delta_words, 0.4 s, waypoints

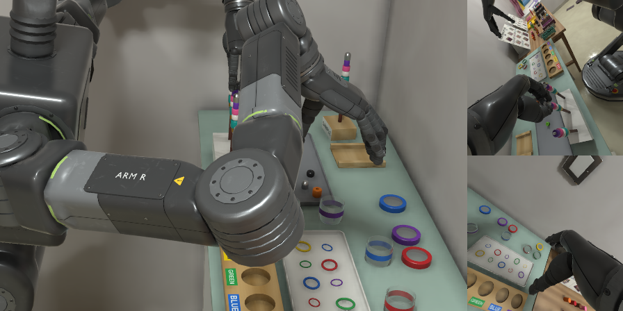R 165 529 987, 0 100 0, 100 0 7, 96, tips 15 -12 123, 21 106 124, 4 106 125, -13 107 122, -28 104 102. L 29 621 1425, 0 100 0, -21 0 98, 7, tips 16 -36 124, 24 -58 125, 6 -58 125, -10 -42 56, -22 -42 51. Base. Camera 1584, 2 48 88, 100 -4 0

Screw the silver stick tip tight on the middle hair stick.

R left 1 tipaway 0 L left 1 away 1 ccw 30 open 10t500506500i500495500m500494500r500501500l501501501 B500500500
